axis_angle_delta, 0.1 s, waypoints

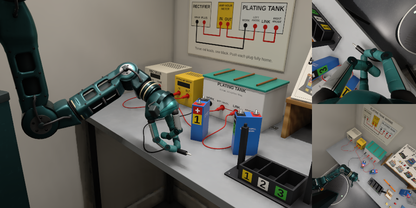R 236 -342 56, -11 -46 -88, 20 86 -47, 14, tips 0 29 107, 7 4 149, -7 4 149. Base. Camera -404 -572 437, 85 39 -35, 42 -91 0

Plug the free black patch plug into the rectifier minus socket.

position: 0.9 0.4 2.0; rotation: 0.03 -0.15 0.99 0.5; gripper: 1.8; index: -1.7 -1.0 -1.3; middle: 1.6 -0.9 -1.3
base: 0.1 0.0 0.0
